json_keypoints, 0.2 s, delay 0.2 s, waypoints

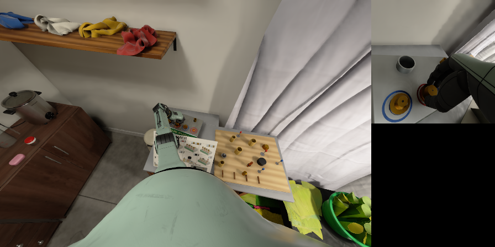R 757 39 890, 1 -1 -100, 30 -95 1, 30, tips 18 32 149, 31 77 150, 8 84 151, -13 52 67. Base. Camera 103 29 1747, 60 -6 -80, -7 -100 2
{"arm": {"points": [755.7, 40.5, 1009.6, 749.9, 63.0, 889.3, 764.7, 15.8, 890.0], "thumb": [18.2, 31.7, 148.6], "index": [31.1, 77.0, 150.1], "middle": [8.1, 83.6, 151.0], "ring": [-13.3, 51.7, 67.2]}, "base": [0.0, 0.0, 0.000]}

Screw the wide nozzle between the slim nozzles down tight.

{"arm": {"points": [757.6, 41.3, 1008.2, 744.0, 65.5, 888.2, 771.6, 17.9, 888.1], "thumb": [18.1, 28.4, 148.4], "index": [31.3, 81.3, 150.2], "middle": [8.1, 87.7, 150.8], "ring": [-13.3, 50.8, 67.1]}, "base": [0.0, 0.0, -0.001]}
